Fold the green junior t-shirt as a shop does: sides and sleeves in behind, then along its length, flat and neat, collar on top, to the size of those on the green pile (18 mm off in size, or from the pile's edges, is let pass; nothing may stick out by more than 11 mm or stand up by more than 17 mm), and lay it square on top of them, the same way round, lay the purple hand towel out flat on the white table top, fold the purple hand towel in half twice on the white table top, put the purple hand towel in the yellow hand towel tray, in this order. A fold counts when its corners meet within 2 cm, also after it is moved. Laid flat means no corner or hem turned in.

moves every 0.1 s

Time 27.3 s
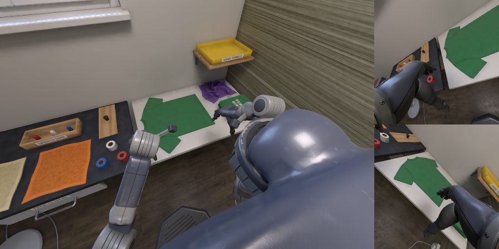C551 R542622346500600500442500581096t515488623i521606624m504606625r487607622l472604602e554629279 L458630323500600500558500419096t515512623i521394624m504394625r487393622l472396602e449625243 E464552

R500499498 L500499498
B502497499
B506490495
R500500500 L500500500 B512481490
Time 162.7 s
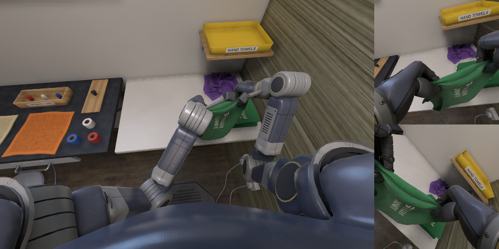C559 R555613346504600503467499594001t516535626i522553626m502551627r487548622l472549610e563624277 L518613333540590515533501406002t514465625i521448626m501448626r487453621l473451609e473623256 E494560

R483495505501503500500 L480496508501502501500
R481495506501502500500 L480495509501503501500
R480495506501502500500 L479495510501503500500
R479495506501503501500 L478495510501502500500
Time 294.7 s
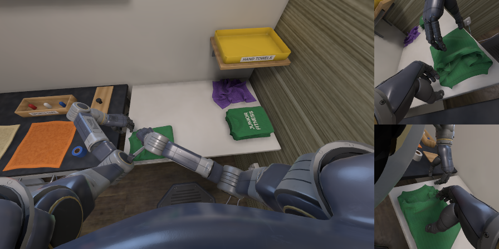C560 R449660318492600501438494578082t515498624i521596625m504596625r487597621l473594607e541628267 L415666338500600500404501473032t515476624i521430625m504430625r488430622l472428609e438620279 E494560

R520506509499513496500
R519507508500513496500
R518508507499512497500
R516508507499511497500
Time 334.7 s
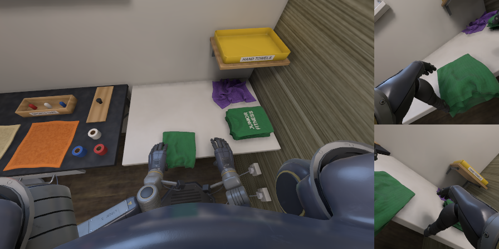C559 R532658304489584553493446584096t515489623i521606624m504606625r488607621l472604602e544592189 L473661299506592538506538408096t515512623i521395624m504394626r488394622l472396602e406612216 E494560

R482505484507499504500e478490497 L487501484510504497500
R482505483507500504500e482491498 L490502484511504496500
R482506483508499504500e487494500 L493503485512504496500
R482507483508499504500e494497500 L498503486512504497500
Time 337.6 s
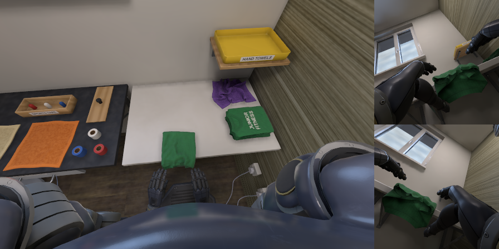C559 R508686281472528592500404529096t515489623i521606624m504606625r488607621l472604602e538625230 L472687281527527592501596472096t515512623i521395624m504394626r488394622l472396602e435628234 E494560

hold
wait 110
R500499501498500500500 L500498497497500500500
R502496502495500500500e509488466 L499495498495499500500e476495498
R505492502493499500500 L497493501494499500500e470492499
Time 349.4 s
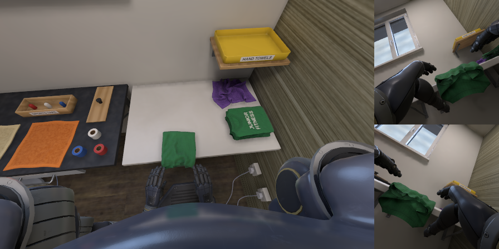C559 R511681283471545585498411546096t515489623i521606624m504606625r488607621l472604602e544613207 L470682281526543587502590455096t515512623i521395624m504394626r488394622l472396602e415622231 E494560

R508487509489498500500 L495487505489498499500
R508485511488498499500 L495486506488498499500
R509484512487498499500 L494485508487498500500
R510484513486498499500 L493484509486498500500
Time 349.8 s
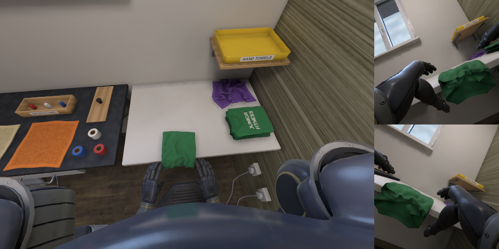C559 R514676287468560573496422562096t515489623i521606624m504606625r488607621l472604602e549603197 L467677284523558578504579439096t515512623i521395624m504394626r488394622l472396602e403614228 E494560

R510483514486498499500 L493483509486498499500
R510482515486499499500 L493482510486498499500
R511482517485499499500 L493481511485498499500
R511482518485498499500 L492481512485498499500
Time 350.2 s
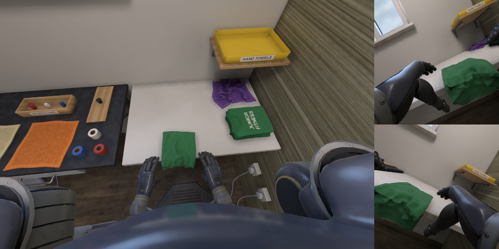C559 R519669293468575557493438578096t515489623i521606624m504606625r488607621l472604602e556595191 L463670288522574563507563423096t515512623i521395624m504394626r488394622l472396602e392603225 E494560

R511481518485499499500 L491481513485498499500
R511481518485500499500 L491481515485499498500e487477490
R511482520485500498500 L491481517486500498500e490479488
R511482521486500498500 L491481518486500499500e491482494
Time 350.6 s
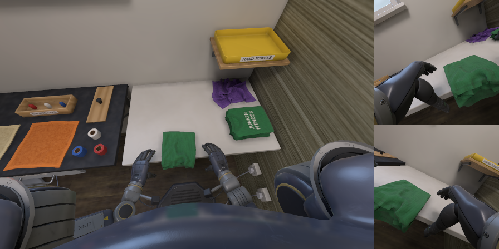C559 R523661301468587538491458590096t515489623i521606624m504606625r488607621l472604602e568595193 L459662294523586545509544411096t515512623i521395624m504394626r488394622l472396602e386593221 E494560

R511482522486500498500 L490481519486499499500e489484504
R510482522486501498500 L491481520487500498500e487485515
R510483522487501498500 L491482521487500498500e486485522
R509484522488500498500 L491484520488500499500e487486526
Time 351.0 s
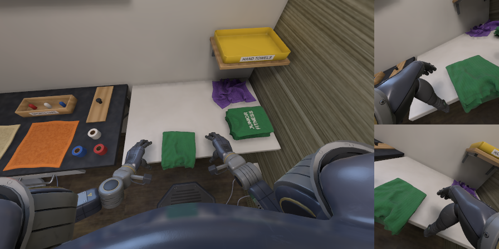C559 R528653310470594519491477597096t515489623i521606624m504606625r488607621l472604602e583603206 L455654302525593526510524403096t515512623i521395624m504394626r488394622l472396602e380586226 E494560

R508485521488500498500 L491485519489500499500e488484528
R508486519489500498500 L492486518489499499500e491487523
R507487517491500499500 L493486517490499499500e497495514
R507488515492500499500 L494488515492499499500e499501507
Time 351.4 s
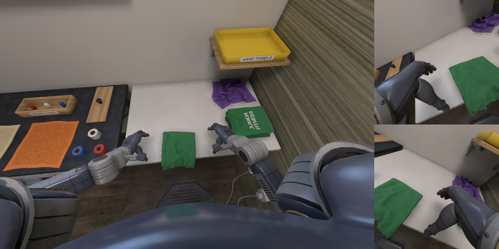C559 R531647318472596503490494599096t515488623i521606624m504606625r488607621l472604602e583614221 L451648310526596510510508401096t515512623i521395624m504394626r488394622l472396602e377581236 E494560

R507489514492500499500 L494489513493500499500e500502506
R504492509494500499500 L496492508494500499500e501502504
hold
L500500499
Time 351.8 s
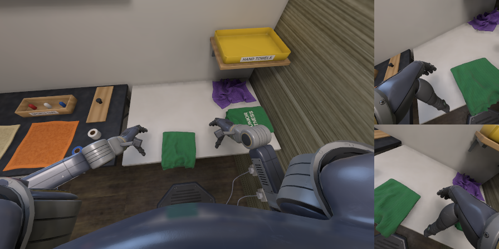C560 R533644322473596495490502599096t515489623i521606624m504606625r488607621l472604602e576621230 L450645313528596502510499401096t515512623i521395624m504394626r488394622l472396602e377582238 E494560

hold
hold
hold
hold
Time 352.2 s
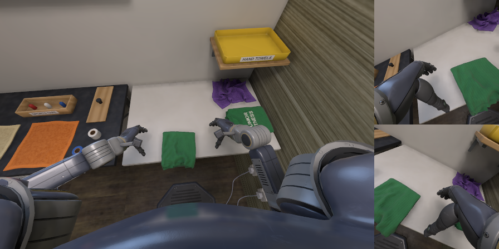C559 R533644322473596495490502599096t515489623i521606624m504606625r488607621l472604602e576621230 L450645314528596503511500401096t515512623i521395624m504394626r488394622l472396602e377582238 E494560

L501499499
hold
L501499499
hold
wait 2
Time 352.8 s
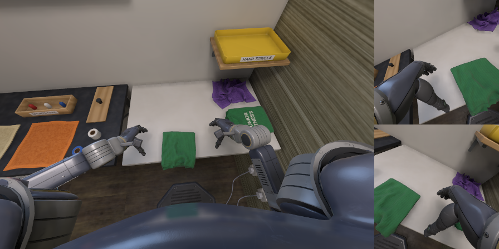C559 R533644322473596495490502599096t515489623i521606624m504606625r488607621l472604602e576621230 L450645313528596503511500401096t515512623i521395624m504394626r488394622l472396602e377582238 E494560

hold
B496502500
B484505500
B470509500
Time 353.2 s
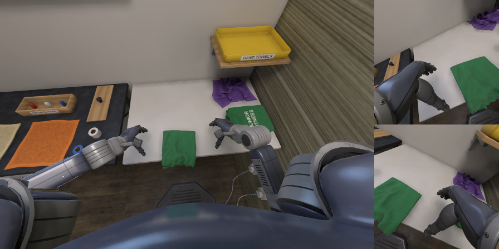C560 R532644320473596494490503599096t515489623i521606624m504606625r488607621l472604602e576621228 L450645312528596502511499401096t515512623i521395624m504394626r488394622l472396602e377582237 E494560

B461512499
R500497493 B463512499
B473509500
hold
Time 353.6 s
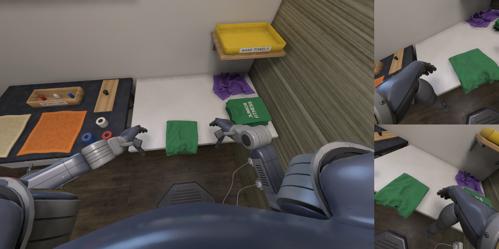C559 R533643323473596496490501599096t515488623i521606624m504606625r488607621l472604602e577621234 L450644315528596504511501401096t515512623i521395624m504394626r488394622l472396602e378582242 E494560

hold
hold
hold
hold
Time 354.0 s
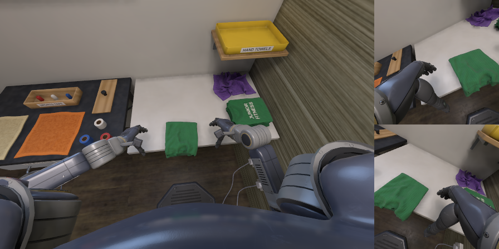C560 R533644321473596495490503599096t515489623i521606624m504606625r488607621l472604602e576621228 L450645313528596502511499401096t515512623i521395624m504394626r488394622l472396602e376582236 E494560

hold
hold
hold
hold
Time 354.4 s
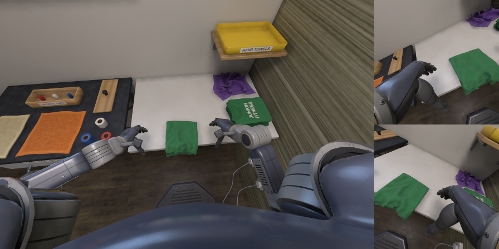C559 R533644322473596495490502599096t515488623i521606624m504606625r488607621l472604602e576621230 L450645314528596503511500401096t515512623i521395624m504394626r488394622l472396602e377582238 E494560

hold
hold
hold
hold
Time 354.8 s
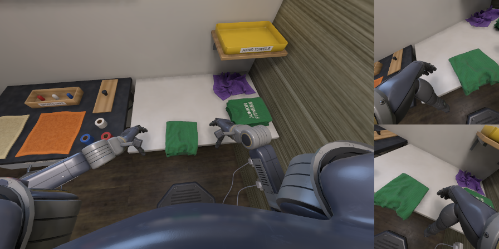C559 R533644322473596495490502599096t515488623i521606624m504606625r488607621l472604602e576621230 L450645313528596503511500401096t515512623i521395624m504394626r488394622l472396602e377582238 E494560

R500502499 L500502499
R501509500e500509500 L500509500e500509500
R501518499e500518500 L501517499e500518500
R501524499e501522499 L501523499e500523500
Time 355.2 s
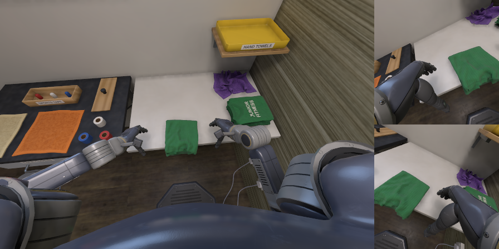C559 R533645322473596495490502599096t515488623i521606624m504606625r488607621l472604602e577620229 L450645313528596503511500401096t515512623i521395624m504394626r488394622l472396602e377581238 E494560

R500525499e502520498 L500526499e501525499
R500522499e501520499 L500523499e501523499
R501520499e500520500 L501519499e500520500
R501518499e499520500 L501517499e499519501
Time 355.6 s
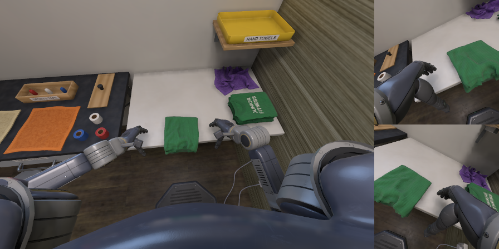C559 R533646322473596495490502599096t515488623i521606624m504606625r488607621l472604602e577620229 L450646314528596503511500401096t515512623i521395624m504394626r488394622l472396602e377582238 E494560

R501513499e497522502 L501512499e498515502
hold
L500500499
hold
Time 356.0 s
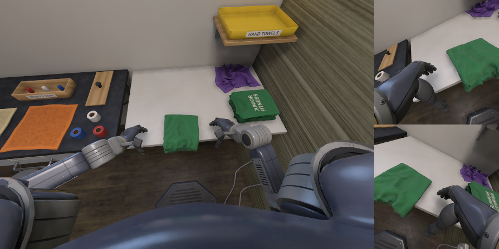C559 R533644322473596495490502599096t515488623i521606624m504606625r488607621l472604602e576621230 L450644313528596503511500401096t515512623i521395624m504394626r488394622l472396602e377582238 E494560

hold
R500500499
hold
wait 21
Le505510491
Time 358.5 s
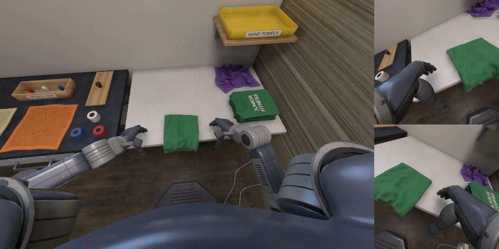C559 R533644322473596495490502599096t515488623i521606624m504606625r488607621l472604602e576621230 L450645314528596503511500401096t515512623i521395624m504394626r488394622l472396602e377582238 E494560

Le513524479
Le519531474
Le523532474
Le526532476
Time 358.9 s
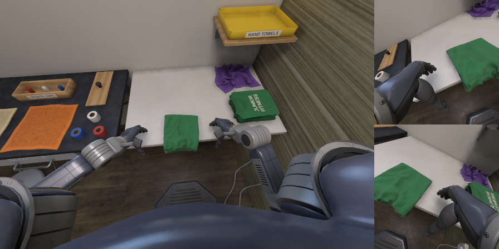C559 R533644322473596495490502599096t515488623i521606624m504606625r488607621l472604602e576621230 L450645313528596503511500401096t515512623i521395624m504394626r488394622l472396602e384594228 E494560

Le529531477
Le532530479
Le535528482
Le537526484
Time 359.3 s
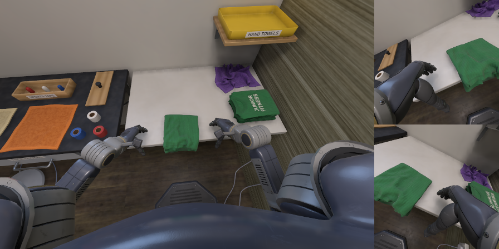C559 R533644322473596495490502599096t515488623i521606624m504606625r488607621l472604602e576621230 L450645314528596503511500401096t515512623i521395624m504394626r488394622l472396602e398607219 E494560

Le538524487
Le538522490
Le538519492
Le538516494
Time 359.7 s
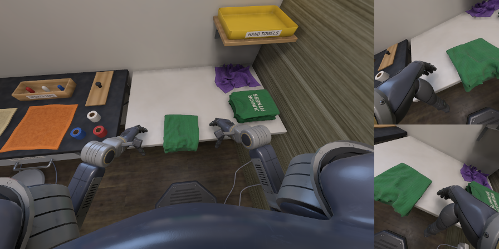C559 R533644322473596495490502599096t515488623i521606624m504606625r488607621l472604602e576621230 L450645314528596503511500401096t515512623i521395624m504394626r488394622l472396602e415616214 E494560

L500500499e536514496
Le534512499
Le531509500
Le529507501
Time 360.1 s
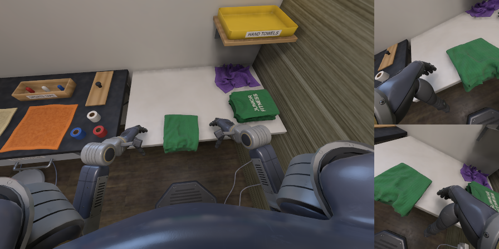C559 R533644322473596495490502599096t515488623i521606624m504606625r488607621l472604602e576621230 L450645314528596503511500401096t515512623i521395624m504394626r488394622l472396602e430622213 E494560

Le527506502
hold
Le507502501
hold
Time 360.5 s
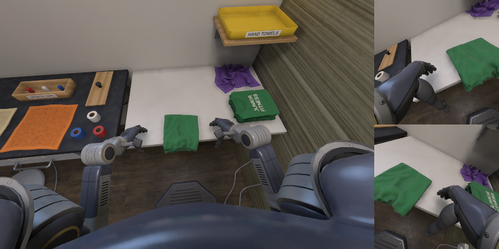C559 R533644322473596495490502599096t515488623i521606624m504606625r488607621l472604602e576621230 L450645314528596503510500401096t515512623i521395624m504394626r488394622l472396602e438623213 E494560

hold
hold
hold
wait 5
R501500498501499503500r500499500 L500500498501500497500t500501500i500499500r500499500
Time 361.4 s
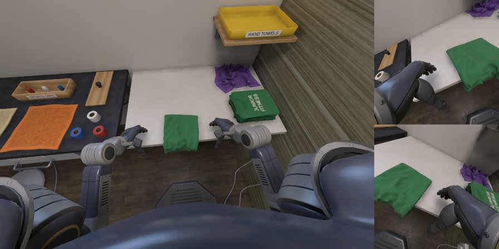C559 R533644322472596495489502599096t515488623i521606624m504606625r488607621l472604602e576621230 L450645314528596503510500401096t515512623i521395624m504394626r488394622l472396602e438623213 E494560

R501501497502499507500 L499500496503501493500
R502502496502499509500 L499501496504501491500
R502502496503499511500 L499502496505501491500
R502502496503499512500 L499502495505501490500
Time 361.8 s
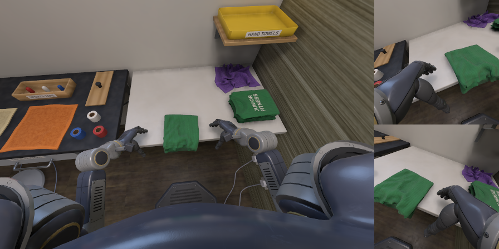C559 R533645321459591498488496599096t515488623i521606624m504606625r488606622l472604602e580617224 L450645312541591508509505401096t515513623i521394624m504394626r488393622l472396602e438621208 E494560

R501502496503499512500 L499502495505501489500
R501503496503499513500 L500503496506502488500
R501505495504498514500 L500504496507502487500
R502505495504498515500e513486490 L500505495507502486500
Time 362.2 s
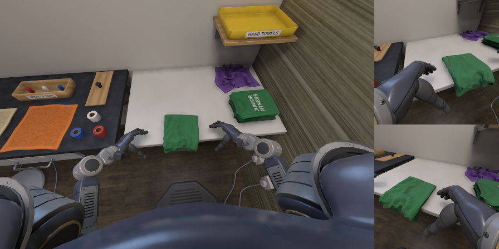C559 R533646319441581501487489598096t515488623i521606624m504606625r488606621l472604602e584612218 L451646311557581515508512401096t515513623i521394624m504394626r488393622l472396602e438618203 E494560

R502505496504499516500 L500505495507502485500
R501506496504499517500 L501506495507502485500
R501507496504498517500 L501506495507502484500
R500507496506498516500 L502506496508502485500
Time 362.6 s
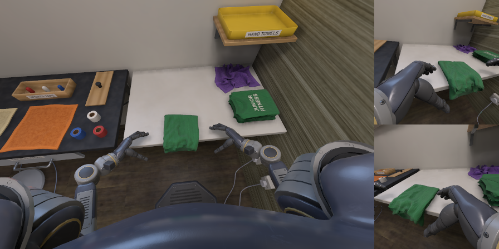C559 R533648318423564504489479597096t515488623i521606624m504606625r488606621l472604602e584610215 L451648309575563521509521403096t515513623i521394624m504394626r488393622l472396602e439617201 E494560

R499507495508498514500 L502507497511502488500
R498507495513498510500 L503508495515501494500
R497508494517499505500 L505508495517501499500
R495509494519500503500 L507510495518501501500
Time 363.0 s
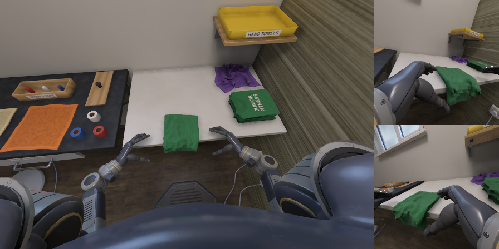C559 R531652316415551515491458590096t515488623i521606624m504606625r488606621l472604602e573614214 L453651308580551532509542410096t515513623i521394624m504394626r488393622l472396602e444618202 E494560

R494510494519499503500e481508504 L507511495519501501500
R494511495519499503500e485509508 L507511496519501501500
R493511495518499502500 L507510497519500501500
R493510496517499502500 L507509498518500502500
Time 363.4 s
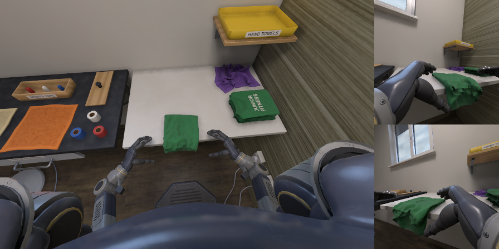C559 R529656314413541528493434575096t515488623i521606624m504606625r488606621l472604602e565618216 L457656307579541545508566426096t515513623i521394624m504394626r488393622l472396602e449620206 E494560

R493508498517500501500 L506507499517500502500
R493507499517501501500 L506506500516499503500
R493506500517502500500 L506505502516498503500
R492505501516502500500 L506504503515498503500
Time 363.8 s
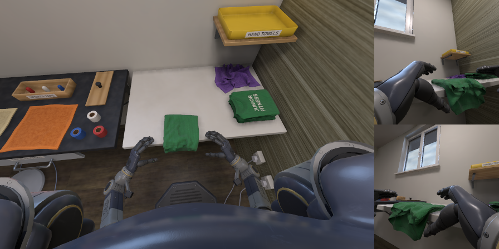C559 R526658315414531539495417555096t515488623i521606624m504606625r488606621l472604602e560622222 L459658308576531556507583445096t515513623i521394624m504394626r488393622l472396602e450623212 E494560

R492505503514502500500 L506504504514498503500
R493505503513502500500 L505504504513499503500
R493504503513501500500 L504503505513499502500
R493503504512501501500 L504502505512499502500
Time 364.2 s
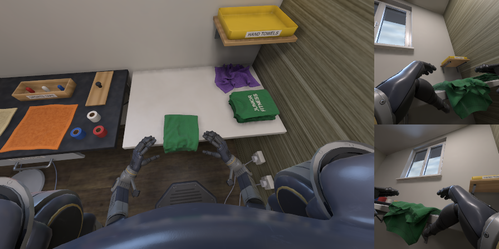C559 R522660317415522547497407537096t515488623i521606624m504606625r488606621l472604602e556625229 L461659310574522564505593463096t515513623i521394624m504394626r488393622l472396602e450626219 E494560

R494503504511501500500 L504502505510499502500
R495503504509501500500 L504501504509499502500
R495502503508501500500 L503501503508499501500
L502500502505499501500
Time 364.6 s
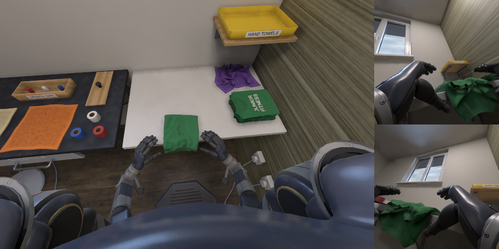C559 R520661318415515551498403524096t515488623i521606624m504606625r488606621l472604602e554628236 L462660312572515567503597476096t515513623i521394624m504394626r488393622l472396602e450628225 E494560

R499500500501500500500
hold
hold
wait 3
R500499498
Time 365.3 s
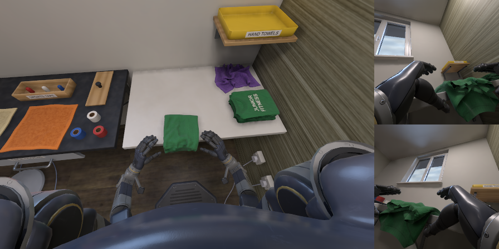C559 R520661318415515551498403524096t515488623i521606624m504606625r488606621l472604602e554628237 L463660312572515568502597476096t515513623i521394624m504394626r488393622l472396602e450628226 E494560

hold
hold
hold
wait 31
R499502504 L501503504
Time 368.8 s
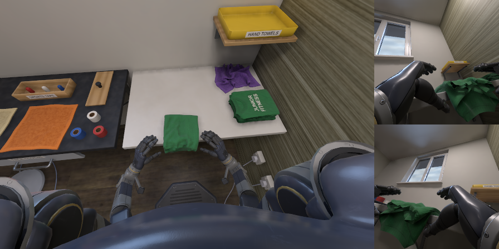C559 R520661318415515551498403524096t515488623i521606624m504606625r488606621l472604602e554628237 L463659312572515568502597476096t515513623i521394624m504394626r488393622l472396602e450628226 E494560

R497504509 L502505509
R495505512 L503506512
R493504512 L505506513
R491503509 L508505511
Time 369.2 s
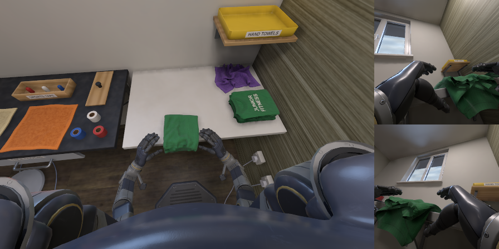C559 R518663323415515551498403524096t515488623i521606624m504606625r488606621l472604602e552629242 L464662317572515568503597476096t515513623i521394624m504394626r488393622l472396602e449629232 E494560

R488502506 L511503509
R486501504 L513501506
R486500501 L514500503
R487499497 L513499500
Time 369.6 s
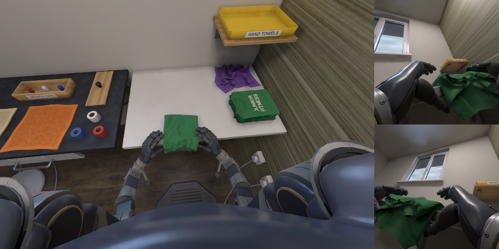C559 R512663325415515551498403524096t515488623i521606624m504606625r488606621l472604602e552629244 L469663321572515568502597476096t515513623i521394624m504394626r488393622l472396602e448629233 E494560

R488498495 L512497498
R493498496 L508498498
hold
L500500499
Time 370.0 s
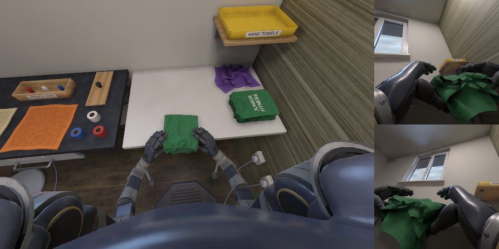C559 R509663324415515551498403524096t515488623i521606624m504606625r488606621l472604602e553629242 L473663320572515568502597476096t515513623i521394624m504394626r488393622l472396602e448629231 E494560

hold
hold
hold
hold
L499499499
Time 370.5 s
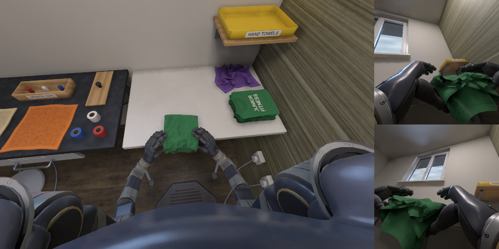C559 R509663324415515551498403524096t515488623i521606624m504606625r488606621l472604602e553629242 L473663320572515568502597476096t515513623i521394624m504394626r488393622l472396602e448629231 E494560

hold
hold
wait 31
R499498497t500508501i500492501m500496500r500496500l500498502 L502499497t500494502i500508502m500504500r500504500l500503502
R499496495t500516501i500484501m500488500r500488500l500492505 L503498495t500486502i500516502m500512500r500512500l501508504
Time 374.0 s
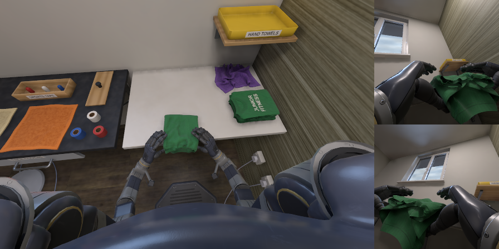C559 R509663324415515551498403524096t515490624i521604625m504605625r488605622l472604602e553629242 L473662320572515568502597476096t515512623i521396625m504395626r488394622l472396603e448629230 E494560

R499496494t500515501i500485501m500488500r500488500 L503497495i500515501l501508504
R500495495t500512500i500488500m500488500r500488500 L502496496t500489500i500510500m500511500r500511500l501508504
R500495497t500511500i500489500m500488500r500488500l501492503 L501495497t500492499i500509499m500512500r500512500l500506503
R500495498t500506500i500495500m500488500r500488500l501492503 L500495498t500491500i500509500m500512500r500512500l500507503
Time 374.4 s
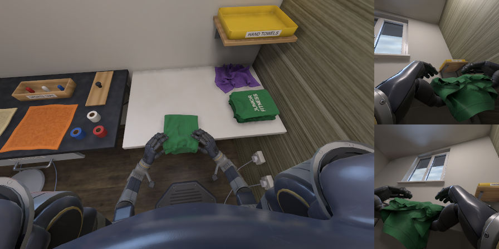C559 R508661322415515551497403524065t515508624i521585625m504590625r488589622l472595607e555628239 L474661319572515568502597476069t515496625i521413626m504410626r488409622l472406607e448628228 E494560

R500495498t500506500i500495500m500495500r500495500l500491502 L500495498t500491500i500504500m500506500r500510500l500510502
R500495497m500495500r500496500l500493501 L500494498t500496500i500503500m500505500r500505500l500505501
R500495497t501508500i500495500m500499500r500495500l500491500 L501495498t500498500l500503500
R500494497t500501500i500499500m500497500r500498500l500498500 L501495497t500501500i500501500m500501500r500503500l500505499
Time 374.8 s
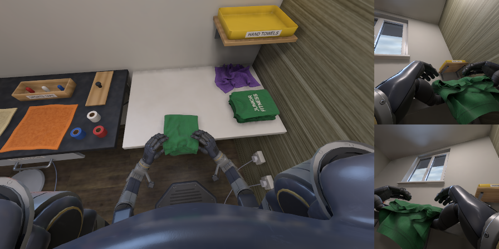C559 R508659321415515551497403524052t515514624i521580625m504582625r488581622l473583609e556628236 L474659318572515568502597476055t515489625i521419625m504418626r488419622l472414610e448628226 E494560

R500495496t501509499i500494500m500497500r500494500l500494500e506498495 L500495496t500492499i500505499m500502499r500505500l500508500
R501496495t500497500i500501500m500499500r500501500l500502500 L500496496t500498500i500501500m500501500r500500499l500501500
R501497495 L501497495t500493499i500504499m500504499r500505500l500504500
R500497495 L501497495t500502500i500498500m500500501r500497500l500497500e496499493
